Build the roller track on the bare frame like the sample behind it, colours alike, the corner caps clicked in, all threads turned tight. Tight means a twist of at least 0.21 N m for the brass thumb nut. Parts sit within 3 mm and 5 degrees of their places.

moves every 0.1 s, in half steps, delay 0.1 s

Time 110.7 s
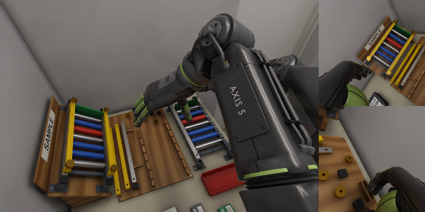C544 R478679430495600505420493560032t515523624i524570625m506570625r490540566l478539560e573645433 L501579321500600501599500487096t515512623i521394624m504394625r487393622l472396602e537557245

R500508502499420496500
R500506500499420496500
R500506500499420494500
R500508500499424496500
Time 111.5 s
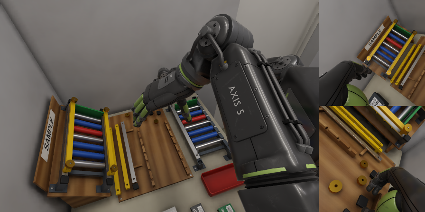C544 R477684430500600500409500458032t515523624i524570625m506570625r490540566l478539560e573636440 L500580321500600501599500487096t515512623i521394624m504394625r487393622l472396602e537557245

R503496497
hold
hold
R501512498500502500500
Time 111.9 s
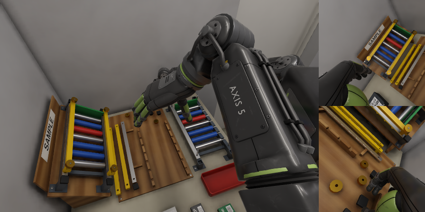C544 R477684430500600500409500458032t515523624i524570625m506570625r490540566l478539560e573636440 L501580321500600501599500487096t515512623i521394624m504394625r487393622l472396602e537557245

R501526498
R503530497500502500500
R503524497
R503512497
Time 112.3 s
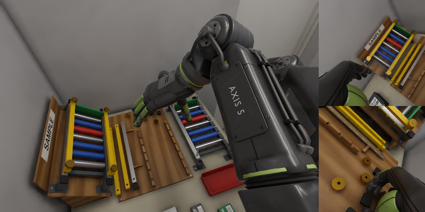C544 R478689430501600500409500459032t515523624i524570625m506570625r490540566l478539560e573638439 L500580321500600501599500487096t515512623i521394624m504394625r487393622l472396602e537557245

hold
hold
Rt500504500i500495500m500495500
hold
Rt500504500i500495500m500495500
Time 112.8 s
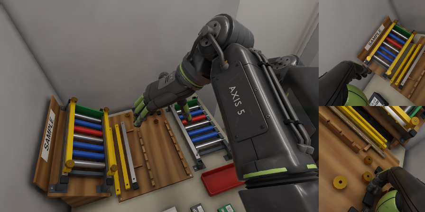C544 R478690430500600500409500459030t515524624i524569625m506569625r490540566l478539560e573639438 L500580321500600501599500487096t515512623i521394624m504394625r487393622l472396602e537557245

Rt500503500i500495500m500495500
Rt500503500i500495500m500495500
Rt500499500i500499500m500499500
Rt501509498i499497499m500497498r500500499l501500499
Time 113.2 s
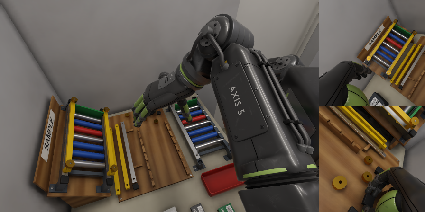C544 R478690430500600500409500459021t515527624i524563626m506563626r490540566l478539560e573639438 L500580321500600501599500487096t515512623i521394624m504394625r487393622l472396602e537557245

Rt501518495i499493497m500493496r500500497l501500497
Rt502524492i498490496m499490495
Rt502522493r500500497l501500497
R504480499t502522493i498489497m499489496r500500497l501501497
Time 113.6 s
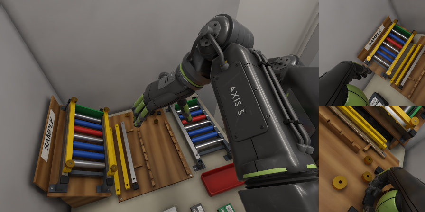C544 R478690430500600500409500459019t515529624i524563625m507563625r490540563l479539558e573638438 L500580321500600501599500487096t515512623i521394624m504394625r487393622l472396602e537557245

R508450500502502500500
R531434509502504500500r500501497l500500498
R564442520500508500500r500501497l500500498
R589460530498510500500
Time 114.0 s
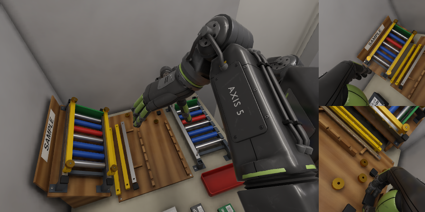C544 R480682431501600501408501460019t515529624i523563625m506563625r490540560l479540555e577636442 L500580321500600501599500487096t515512623i521394624m504394625r487393622l472396602e537557245

R601474534498510500500r500501498l500501498
R593490529500508500500
R577508523500508500500
R551514515r500501499l500501499
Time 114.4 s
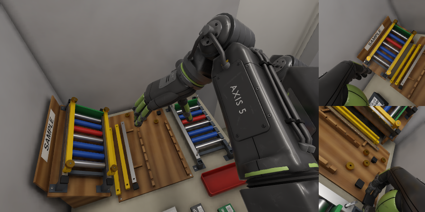C544 R502677439500600501405500468019t515529624i523563625m506562625r490541557l478540552e597631454 L501579321500600501599500487096t515512623i521394624m504394625r487393622l472396602e537557245

R522508505500502498500
hold
hold
hold
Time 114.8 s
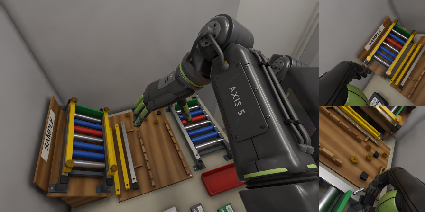C544 R507679440500600500405500470019t515529624i523563625m506562625r490542557l478541551e604628456 L500580321500600501599500487096t515512623i521394624m504394625r487393622l472396602e537557245

R501500498498498500500
R500502498498496499500
R500504498
R501504498
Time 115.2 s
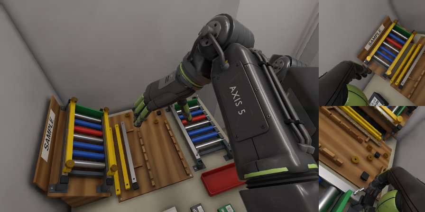C544 R507679440501600499405500468019t515529624i523563625m506562625r490542557l478541551e603629456 L501580321500600501599500487096t515512623i521394624m504394625r487393622l472396602e537557245

R501506498
R501506498
R502504500
hold
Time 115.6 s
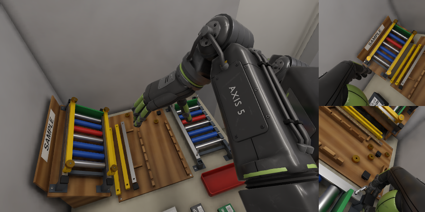C544 R506681440501600499405501468018t515529624i523563625m506562625r490542557l478541551e603630455 L500580321500600501599500487096t515512623i521394624m504394625r487393622l472396602e537557245

hold
hold
R501500498t502531487i498484494m499485493r500501499
R503504497t503536484i498481493m499483492
R503510497t503537483i497480492m499481491
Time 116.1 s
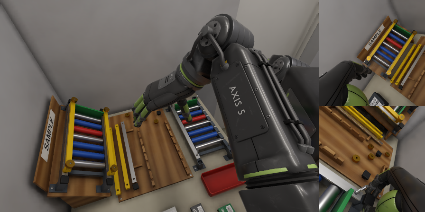C544 R506682440501600499405501468018t515529624i523563625m505562625r490543556l478541551e603630455 L500580321500600501599500487096t515512623i521394624m504394625r487393622l472396602e537557245

R501516498t504537483m500481491l500501500
R502524500
R504530499
R504532499
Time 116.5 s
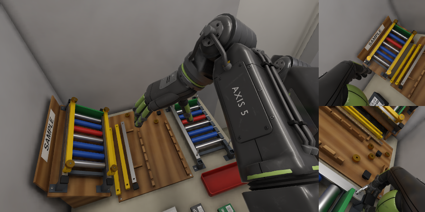C544 R506683440500600499405499468017t515529624i522562625m506562625r490543556l478542551e603631455 L501579320500600501599500487096t515512623i521394624m504394625r487393622l472396602e537557245

hold
hold
hold
R504508499500500498500t504534486i499483494m499484493
R502490500500500500500t504531488i499485495m499486494
